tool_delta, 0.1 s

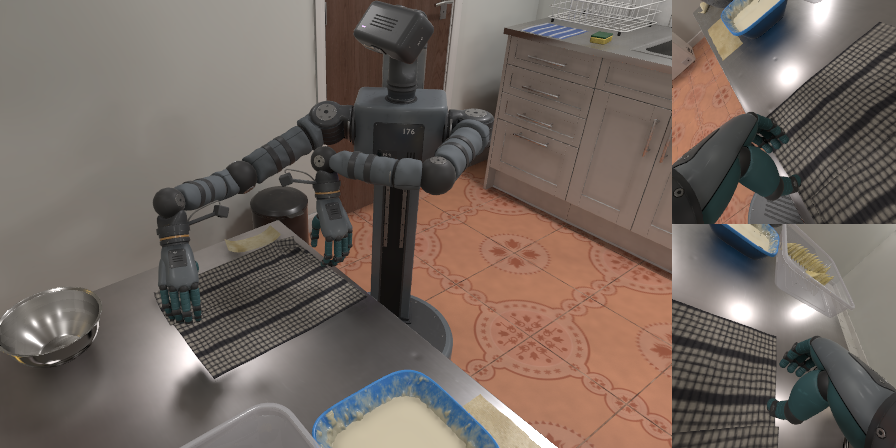R -302 754 843, 0 100 1, 27 1 -96, 49, tips 15 15 124, 21 79 125, 4 79 125, -12 79 121, -28 81 109. L -43 756 1035, -24 96 16, -45 -25 86, 49, tips 15 -15 124, 21 -79 125, 4 -79 125, -13 -79 122, -27 -81 109. Camera 832, 0 55 84, 100 1 0

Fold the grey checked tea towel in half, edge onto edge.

R515534502499501506500t500500500i500499500m500500500r500500500l500500500 L492466491516493495501t500500500r500500500l500500500
